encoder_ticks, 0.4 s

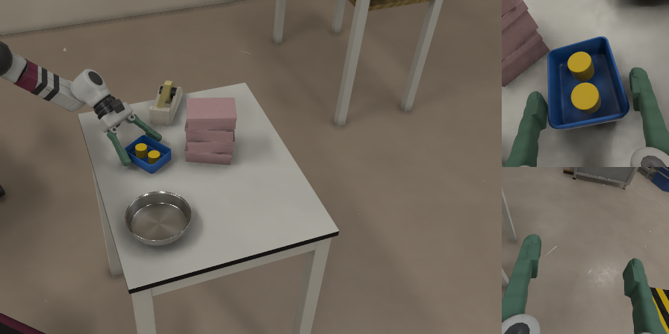R joints -12 30 93 -89 30 -69, 448 -267 135, 84 40 -37, 44 -90 2, 100. L joints -24 45 54 -33 42 -117, 288 529 24, 79 -16 -59, -20 -98 0, 100. Torso joints 728. Camera 962 -435 1071, -26 68 -69, 91 40 5
1915,2395,3111,1033,2384,1267,100,1780,2560,2660,1672,2524,717,100,728

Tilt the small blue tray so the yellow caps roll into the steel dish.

1915,2395,3111,1033,2384,1267,100,1780,2560,2660,1672,2525,717,60,728
